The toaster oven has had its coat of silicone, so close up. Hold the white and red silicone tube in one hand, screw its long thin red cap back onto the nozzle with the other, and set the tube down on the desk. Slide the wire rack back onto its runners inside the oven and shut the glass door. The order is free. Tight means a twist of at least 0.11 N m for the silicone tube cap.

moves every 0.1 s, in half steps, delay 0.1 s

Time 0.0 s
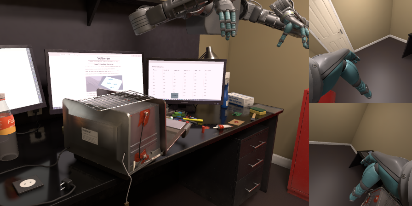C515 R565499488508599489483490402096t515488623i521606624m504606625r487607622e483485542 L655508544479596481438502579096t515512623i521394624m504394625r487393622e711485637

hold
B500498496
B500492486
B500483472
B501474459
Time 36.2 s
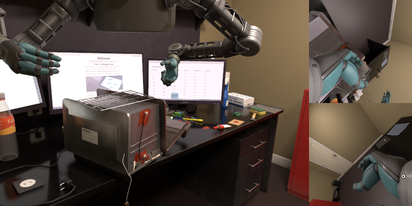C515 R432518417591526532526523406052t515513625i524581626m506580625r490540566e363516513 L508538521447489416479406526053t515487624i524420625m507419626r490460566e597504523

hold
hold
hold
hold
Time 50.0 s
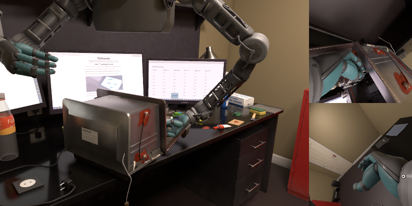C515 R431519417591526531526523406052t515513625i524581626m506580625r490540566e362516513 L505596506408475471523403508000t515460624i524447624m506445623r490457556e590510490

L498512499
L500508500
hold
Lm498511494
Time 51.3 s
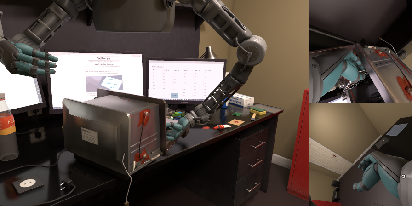C515 R431519417591526531526523406052t515513625i524581626m506580625r490540566e362516513 L505599505408475471524403507012t515466624i524440625m508439624r490458557e589512490

Lt500502500i500494500m499500501r500502506
Lm499501501r500500504
Lr500500503
L503500502
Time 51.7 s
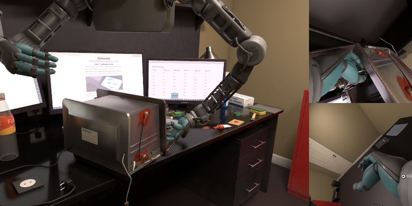C515 R431519417591526531526523406052t515513625i524581626m506580625r490540566e362516513 L505599505408475471524403507020t515470624i524433625m507437625r490460564e589512490

L506500505i499501501
L515500513i500502501
L522500524i500503500
L528498530
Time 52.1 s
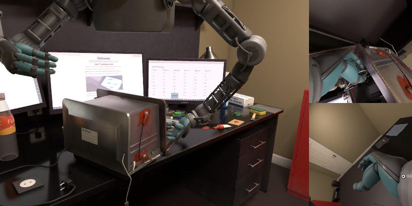C515 R431518417591526531526523406052t515513625i524581626m506580625r490540566e362516513 L507599507408475471524403507020t515470624i524434626m507437625r490460566e589512490

L529498531
L526498526i500501500
L517500517
L510500510
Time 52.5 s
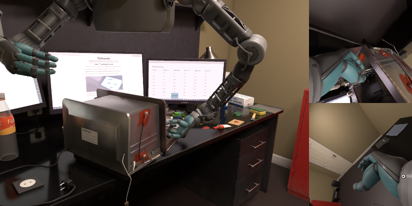C515 R431519417591526531526523406052t515513625i524581626m506580625r490540566e362516513 L513599513408475471524403507019t515470624i524436625m507437625r490460566e590512493

hold
hold
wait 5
L496500502500500497500t500496500i500505500m500505500
L494500505502498494500
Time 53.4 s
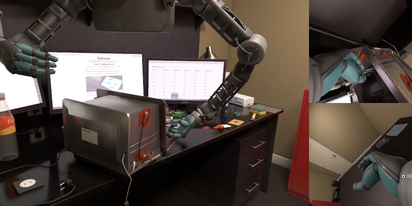C515 R431519417591526531526523406052t515513625i524581626m506580625r490540566e362516513 L513599514408475471524403507018t515470624i524437625m507437625r490460566e590512493

L488498513504498488500t500496500i500505500m500505500
L483496517504498484500t500496500i500505500m500505500
L479496519507496480500t500496500i500505500m500505500
L478496521507496480500t500496500i500505500m500505500
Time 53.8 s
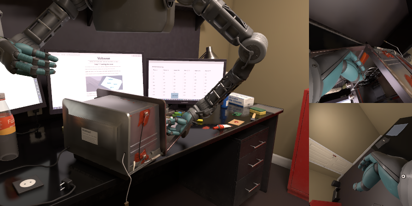C515 R431519417591526531526523406052t515513625i524581626m506580625r490540566e362516513 L510599517406485469514401505006t515465624i524443626m507444625r490460566e591510494

L476496522506496482500t500496500i500506500m500505500
L477496518506498485500t500496500i500504500
L476498512504498491500t499496500
L477498508501498496500t500499499i499502499
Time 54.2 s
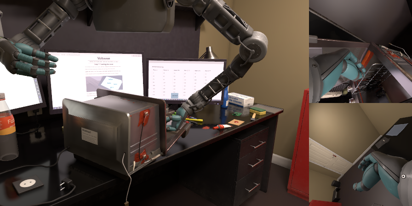C515 R431519417591526531526523406052t515513625i524581626m506580625r490540566e362516513 L505598521406499466501400500000t515460624i524449626m507449626r490460566e593509497

L477498508t500495498i499503498m499503498r500500499e492512501
L478498504t501490496i498505498m499506497r500500497
L474500491
L472500485t500497500i500502500m500501500r500500497
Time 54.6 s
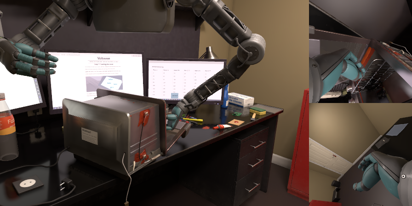C515 R431518417591526531526523406052t515513625i524581626m506580625r490540566e362516513 L500598522406500465500400500000t515458623i523450625m506451625r490460564e591511498

L473500473r500500497
L474498464r500499498
L474500461
L474500461i499501499
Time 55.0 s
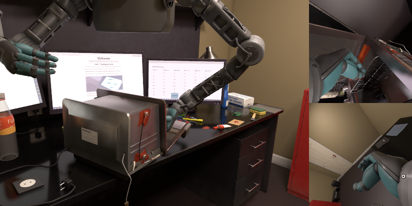C515 R431518417591526531526523406052t515513625i524581626m506580625r490540566e362516513 L495598516406500465500400500000t515459624i524450626m506450625r490459561e590512497

L474500464r500500501
L477500466
L483500476
L489498485m500502499
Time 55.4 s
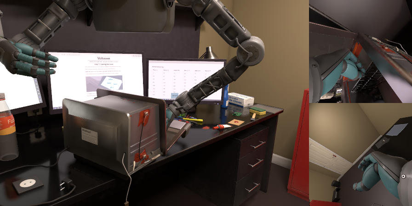C515 R431519417591526531526523406052t515513625i524581626m506580625r490540566e362516513 L489598508406499465500400500000t515459624i523450625m506450625r490459561e589513495

L495500494r500500499
hold
L500500500
hold
L502500501
L513498507497504498500
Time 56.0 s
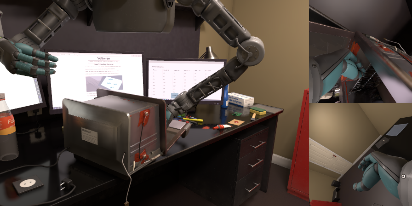C515 R431519417591526531526523406052t515513625i524581626m506580625r490540566e362516513 L488598507406499465500400500000t515459624i523450625m506450625r490459561e589513494

L527496514491506499500
L549492528484508498500
L567488541478512499500
L583486542472518497500e520472500
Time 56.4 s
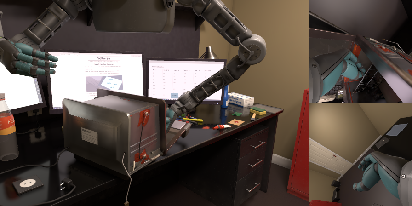C515 R431518417591526531526523406052t515513625i524581626m506580625r490540566e362516513 L494597510405498469499400507000t515459624i523450625m506450625r490459561e591511495

L586486538465520497500e517474497
L578490525460522498500
L571496511455524497500
L563500498454526496500
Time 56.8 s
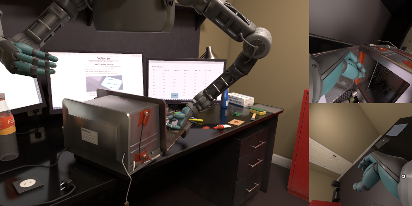C515 R431519417591526531526523406052t515513625i524581626m506580625r490540566e362516513 L511594519401495484500405531000t515459624i523450625m506450625r490459561e595505495

L557502492455526497500
L554502490454526499500
L553502489452526498500
L553502489454526496500
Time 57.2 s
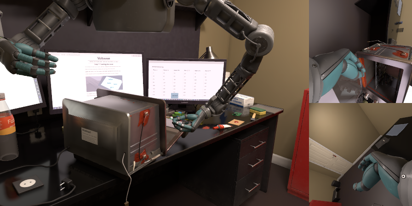C515 R431519417591526531526523406052t515513625i524581626m506580625r490540566e362516513 L524594519400495506508421561000t515459624i523450625m506450625r490459561e597503494

L551504490455526497500
L548512495455526497500
L542522500455524497500
L534536507455524497500
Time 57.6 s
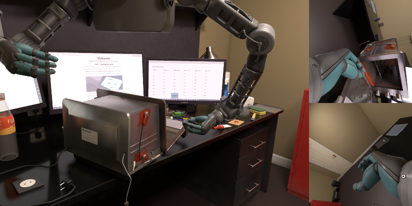C515 R431518417591526531526523406052t515513625i524581626m506580625r490540566e362516513 L536596517404503526520446581000t515459624i523450625m506450625r490459561e597502493

L527550514454526499500
L518566523454526496500
L511578530455526497500
L504578532458524497500
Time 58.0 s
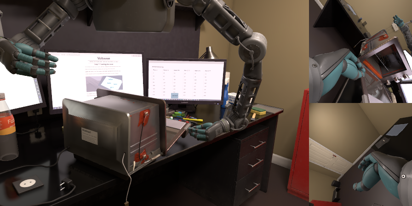C515 R431518417591526531526523406052t515513625i524581626m506580625r490540566e362516513 L542609522411519542538479590000t515459624i523450625m506450625r490459561e587516500

L495572534464520496500
L482552532475514497500
L462530529487508498500
L455514524
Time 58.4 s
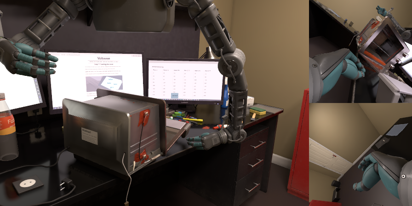C515 R431519417591526531526523406052t515513625i524581626m506580625r490540566e362516513 L541621528417529548549498587000t515459624i523450625m506450625r490459561e575526508

L458508521498500499500e495504496
L467504518
L477502511
L491500506
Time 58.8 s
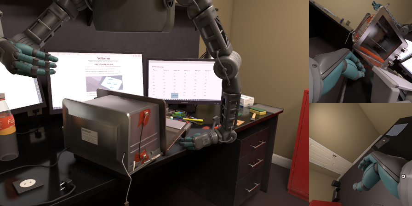C515 R431519417591526531526523406052t515513625i524581626m506580625r490540566e362516513 L532624533418531548550500586000t515459624i523450625m506450625r490459561e573528509

hold
hold
hold
L500494497500498500500
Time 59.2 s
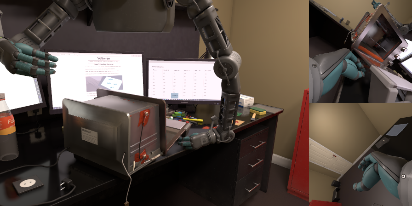C515 R431518417591526531526523406052t515513625i524581626m506580625r490540566e362516513 L530624534418531548550500586000t515459624i523450625m506450625r490459561e573528509

L500486497500496500500
L500472497500492500500
L495460496500488500500
L495448494500484500500
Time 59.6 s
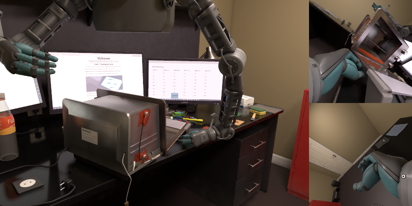C515 R431519417591526531526523406052t515513625i524581626m506580625r490540566e362516513 L530619533415532543545499589000t515459624i523450625m506450625r490459561e579523507

L490438490499482502500i500502500
L486436485499482502500
L484440481499480502500
L480442476499480502500t501497499i500500499m500501499r500500501
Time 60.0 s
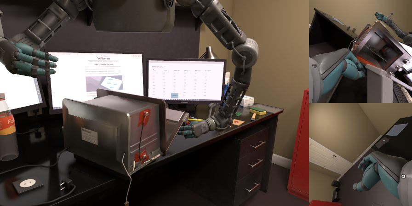C515 R431518417591526531526523406052t515513625i524581626m506580625r490540566e362516513 L528607530411531533535500594000t515459625i523451625m506450625r490459561e588516505

L477446474500480500500
L476454468500482500500r500500502
L475460470499484502500e515480486
L477468471499486502500
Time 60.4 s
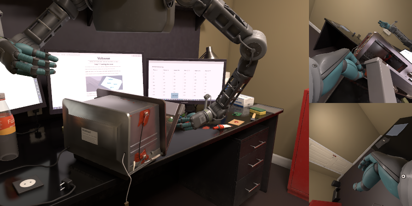C515 R431519417591526531526523406052t515513625i524581626m506580625r490540566e362516513 L524597524407531520521499598000t514461625i523453625m506451624r490459562e594508503

L478474472500488500500t501496498i501498500
L482480477500488500500
L485484479499490502500t501495498
L486488482499492502500r500500499
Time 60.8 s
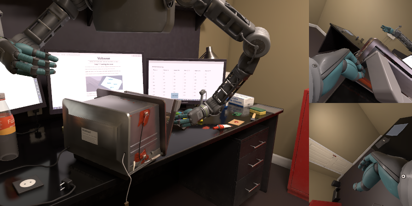C515 R431519417591526531526523406052t515513625i524581626m506580625r490540566e362516513 L520591519406531511511499599000t514461624i523453625m506452624r490459563e596505501

L487490481500494500500
L487492483500494500500r500500498
L487492483498494499500
L489494485498494499500
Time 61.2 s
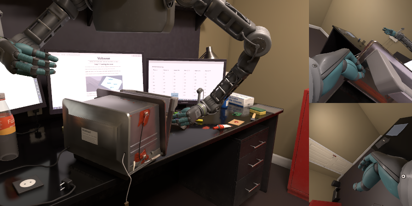C515 R431519417591526531526523406052t515513625i524581626m506580625r490540566e362516513 L517589515405531506506500600000t514461624i523453625m506452624r490459561e597504501

L491494486500496500500
L489494487500496500500
L489494487500494500500t500495499m500501500
L494496491
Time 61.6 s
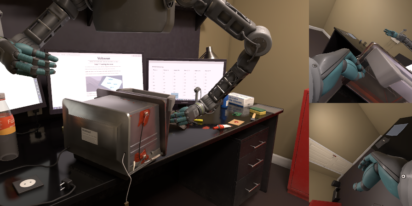C515 R431519417591526531526523406052t515513625i524581626m506580625r490540566e362516513 L515588512405531502502500600000t514461624i523453625m506451624r490459561e597504501

L496498495
hold
Lt501496498m500501499
hold
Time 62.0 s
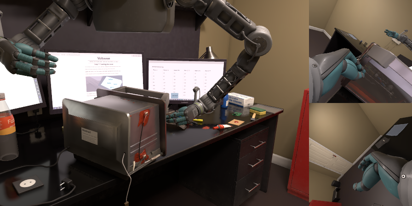C515 R431519417591526531526523406052t515513625i524581626m506580625r490540566e362516513 L514588510405531501501500600000t514460624i523453625m506451625r490459561e597504500

hold
L510498510i502495501
L524494522t500502500i502490502m500494501r500500502
L547486534t500513501i503482502m501483502r500500504
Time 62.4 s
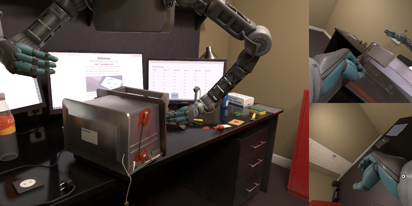C515 R431518417591526531526523406052t515513625i524581626m506580625r490540566e362516513 L515587512405531501501500600000t514460624i524452625m506451624r490459561e597503501

L568480539t500521501i501475501m501478502r500500505
L580476536t500519500i500479499m500481500
L579474530i499487498m499489499
L561480522t500504500
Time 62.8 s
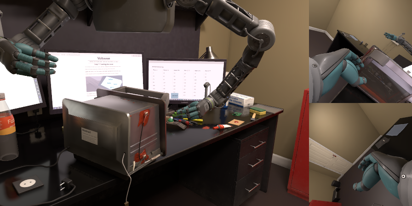C515 R431519417591526531526523406052t515513625i524581626m506580625r490540566e362516513 L530583519405531501501500600037t514480624i525427626m507428626r490459566e600499502

L538486512i499499500
L515494506i499500500
Lt501499500
L500500500
